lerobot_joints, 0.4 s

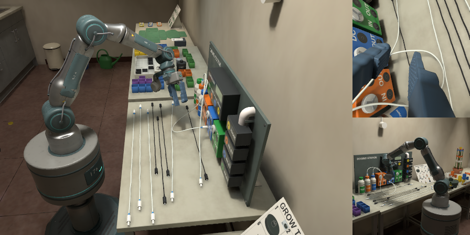R joints -48 26 97 -41 66 -7, 505 301 189, 42 -43 -80, -84 14 -52, 34. Torso joints 85. Base. Camera 821 -759 849, -24 79 -56, 96 30 1
{"j1.pos": -47.7, "j2.pos": 25.8, "j3.pos": 97.0, "j4.pos": -40.9, "j5.pos": 66.2, "j6.pos": -6.7, "grip.pos": 38, "t1.pos": 84.9, "forward.pos": 0.0, "left.pos": 0.0, "turn_left.pos": 0.0}

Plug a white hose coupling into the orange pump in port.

{"j1.pos": -41.4, "j2.pos": 23.2, "j3.pos": 99.5, "j4.pos": -33.9, "j5.pos": 61.8, "j6.pos": 0.1, "grip.pos": 38, "t1.pos": 84.9, "forward.pos": 0.2, "left.pos": 0.1, "turn_left.pos": 0.0}
